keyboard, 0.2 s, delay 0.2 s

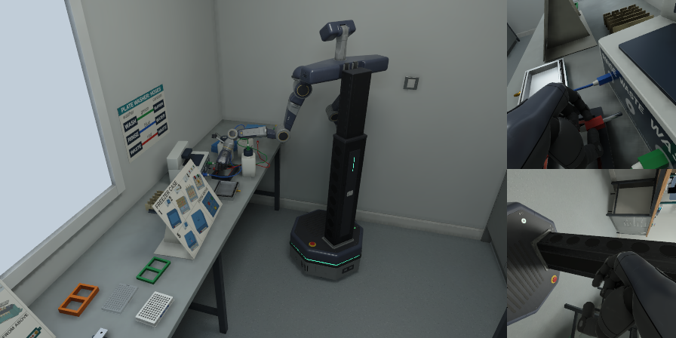R 572 1278 2221, -63 71 -32, 51 6 -86, 13, tips 17 27 106, 17 67 108, 6 43 74, -10 41 66, -22 39 60. L -251 1069 1871, -37 93 4, 12 0 99, 3, tips 18 -34 106, 18 -58 108, 6 -45 63, -10 -43 56, -22 -42 50. Base. Camera 1906, -1 49 87, 100 2 0

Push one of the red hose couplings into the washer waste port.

R> x1 L> x3
